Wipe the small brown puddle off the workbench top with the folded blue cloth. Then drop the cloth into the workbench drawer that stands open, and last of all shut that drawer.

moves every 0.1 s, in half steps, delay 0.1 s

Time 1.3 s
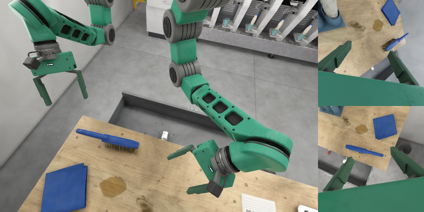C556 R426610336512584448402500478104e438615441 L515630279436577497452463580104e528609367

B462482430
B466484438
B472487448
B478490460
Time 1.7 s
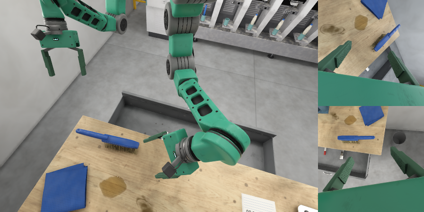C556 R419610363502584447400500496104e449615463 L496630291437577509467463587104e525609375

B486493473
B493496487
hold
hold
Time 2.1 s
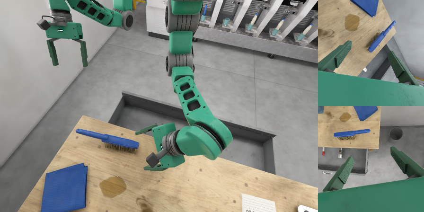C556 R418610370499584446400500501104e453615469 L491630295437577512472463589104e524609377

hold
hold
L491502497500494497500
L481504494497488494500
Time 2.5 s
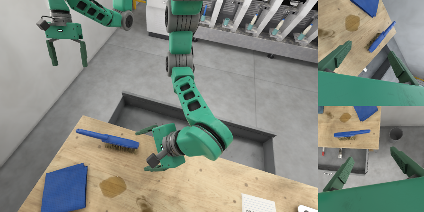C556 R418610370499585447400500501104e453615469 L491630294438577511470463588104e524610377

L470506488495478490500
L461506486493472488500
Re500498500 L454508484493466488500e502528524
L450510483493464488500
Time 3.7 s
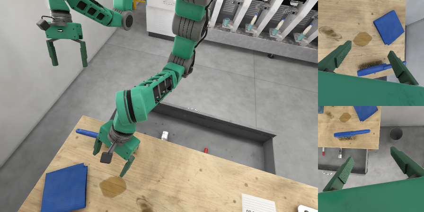C556 R418610370499585447400500501104e453615469 L461638284467587463414488549104e527616384

L440526482490464496500
L436526481489464498500
L433532484489462500500
L430534481489462500500
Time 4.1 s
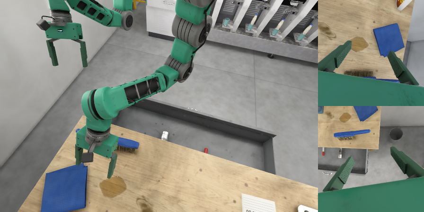C556 R418610370499585447400500501104e453615469 L448643280481584450404493526104e523617377

L429536482489464500500
L429534482487464502500
L430536484487464502500
L430536484487464502500
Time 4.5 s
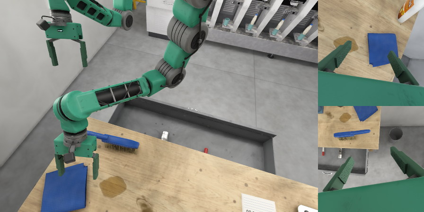C556 R418610370499585447400500501104e453615469 L434651277495580440400494500104e512616370

L432532485489466503500
L439530486489468503500
L454524490492476503500
L467516494493484502500
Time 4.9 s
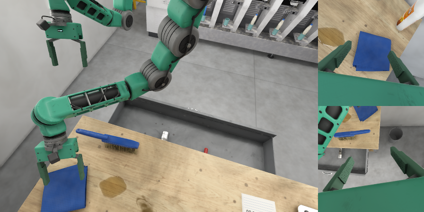C556 R418610370499585447400500501104e453615469 L421657274508575434403492479104e498612363

L486508498
L497504500500498500500
hold
hold
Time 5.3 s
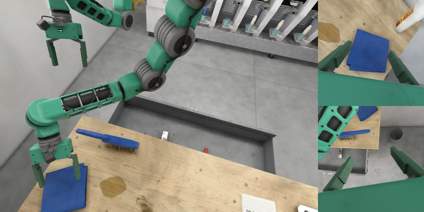C556 R418610370499585447400500501104e453615469 L420658273510574434403491476104e496611362

L500504500
L500526500
L500550500
L501564501
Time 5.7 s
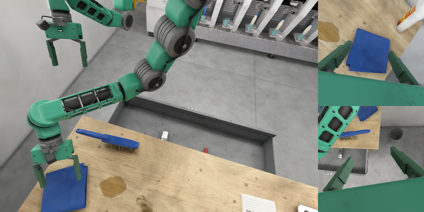C556 R418610370499585447400500501104e453615469 L420663273510574434403492476104e495611362

L499562501
L499552501
L500538500
L501536501
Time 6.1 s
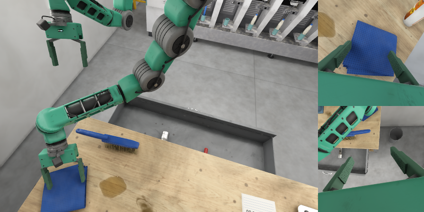C556 R418610370499584446400500501104e453615469 L419671273512573433403493475104e494610361

L503530503
L510522504
L520518505
L529516508
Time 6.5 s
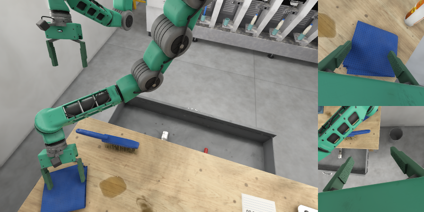C556 R417610370499585447400500501104e453615469 L420671273512573433403494476103e494611362

L536520509
L537524510
L533528509
L526520505
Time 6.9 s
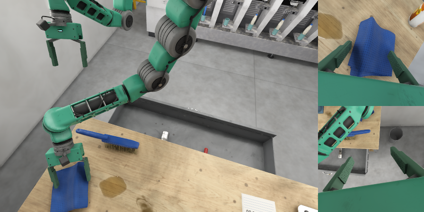C556 R418610370499585447400500501104e453615469 L425673275511574433403492476104e500613364

L528516505500500503490
L531522505503498500490
L530526506503498497490
L531528505
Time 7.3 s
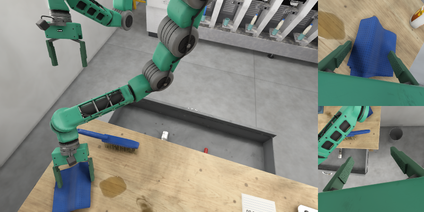C556 R417610370499584446400500501104e453615469 L428673275507573432404487477099e504615366

L537526507504498493490
L540526507505498491490
L541530509507498490490
L546534510508496488490
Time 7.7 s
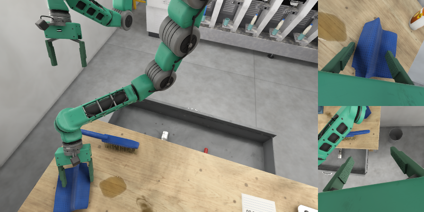C556 R417610370499584447400500501104e453615469 L431674275506573432404486477081e507616368

L540528507507496490460
L543528507505496489490
L544528508505498489460
L541526511505498489490
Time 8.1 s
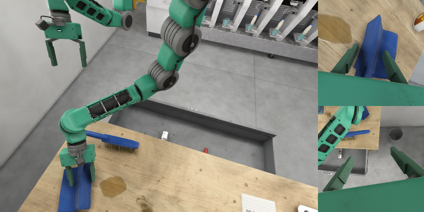C556 R417610369499584446400500501104e453615469 L434674274506573432404487477057e510616369

L534526510507498490490
L531524510505498491460
L530524509505498491460
L529522510505498491460
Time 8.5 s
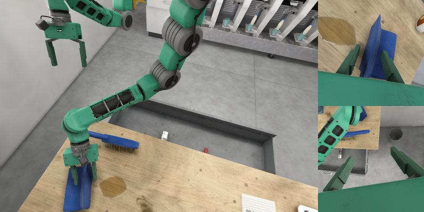C556 R417610370499584447400500501104e453615469 L437674275507573432404487477058e512617370

L523520508505498491460
L519518509505498491460
L516516509504498493490
L513516507504498496490
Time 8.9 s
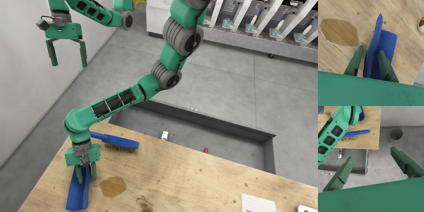C556 R418610369499584446400500501104e453615469 L438674275508573432404489476040e512617370

L513516507504498496490
L513516507504498496490
hold
hold
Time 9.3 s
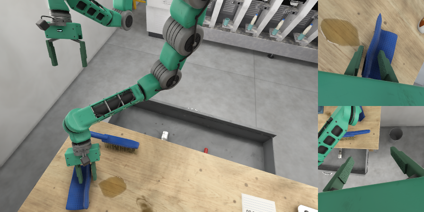C556 R417610370499584447400500501104e453615469 L438674275508573433404488476039e512617370

hold
hold
L513518507504500493490
L513518507504500493490
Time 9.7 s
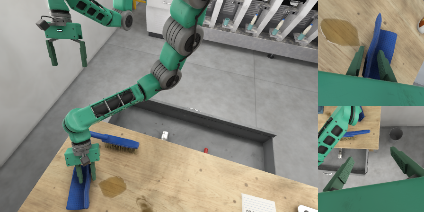C556 R417610370499584447400500501104e453615469 L438674275508573432404488476035e512617370

L514518508504500496490
L514520508504498496490
L514518508504498496490
L514518508504500493490
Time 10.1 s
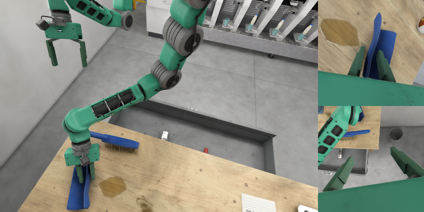C556 R417610369499584446400500501104e453615469 L438673275508573432404488476031e512617370

hold
hold
L519518506504502496500
L524516506504508496500
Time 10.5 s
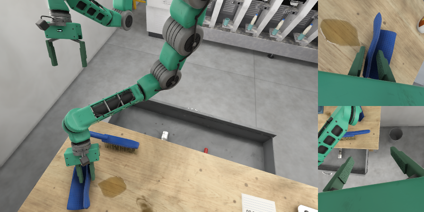C556 R417610370499584446400500501104e453615469 L438673275507573432403488477031e512617370

L535514503504518496500
L547514500504528493500
L558512497503532494500
L568512495503534494490
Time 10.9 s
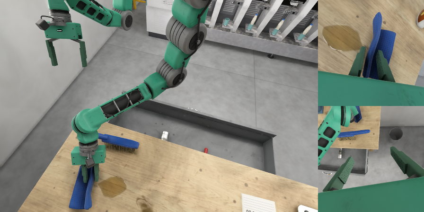C556 R417610370499585447400500501104e453615469 L444673274495574433401488494030e521618376

L572510496503528494500
L575508496501520496500
L575506496501510496500
L575506496501504496500
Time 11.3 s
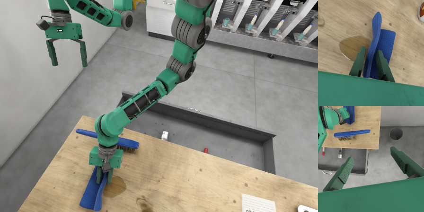C556 R418610370499585447400500501104e453615469 L457673273485574434401489509029e530618384

L575504493
L573504495501500496500
L573504495
L572504496
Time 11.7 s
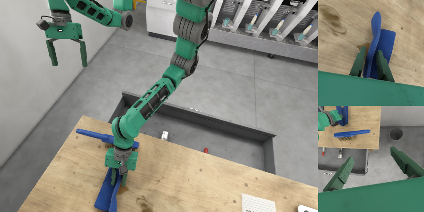C556 R418610370499585447400500501104e453615469 L471673272486575435401490510029e533616391

L573504495
L572504493
L565502495
L555502497
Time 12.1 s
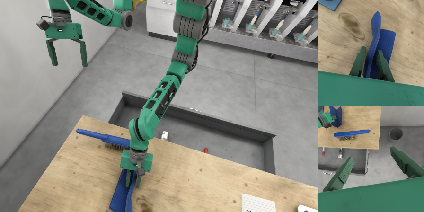C556 R418610370499585447400500501104e453615469 L484673270486575435401490510028e533615397

L527504501
L489506503
L451508506
L421510508
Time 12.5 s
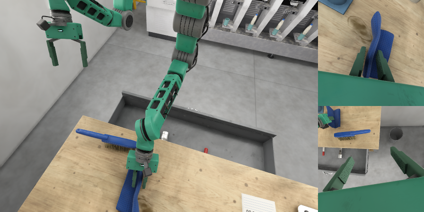C556 R418610370499584447400500501104e453615469 L484673270487575435401491510028e533615397

L407510511
L404510514
L403510516
L403510516
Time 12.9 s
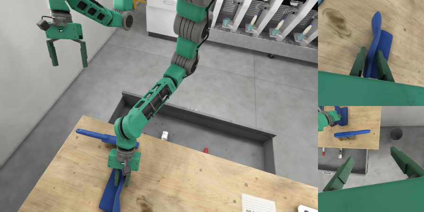C556 R418610370499584447400500501104e453615469 L466673272487574434401491510028e532617388

L401510514
L401510514
L410498514
L423476512
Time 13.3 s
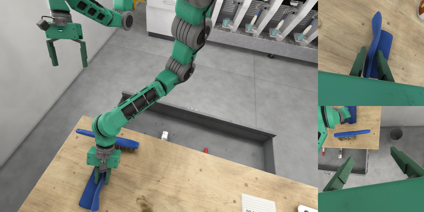C556 R418610370499584447400500501104e453615469 L447673274487575435401491510028e525618379

L445442506
L472410498
L490396499
L497390500
